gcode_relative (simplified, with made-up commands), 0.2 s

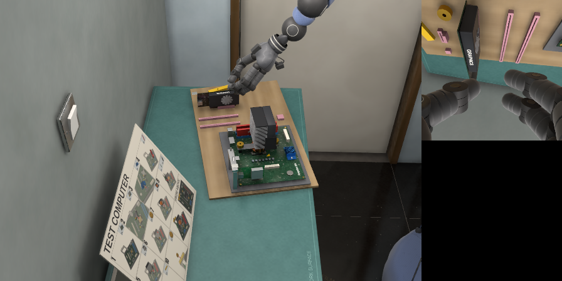R 900 -182 940, 69 13 -71, -22 97 -4, 26, tips 0 -25 177, 15 24 178, -15 23 178. Base. Camera 830 1218 1939, 8 -74 -67, -100 -9 -3

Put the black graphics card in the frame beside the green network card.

G91 G1 X-3.5 Y-27.2 Z-15.0 A-0.1 B-3.1 C0.0 S25.7
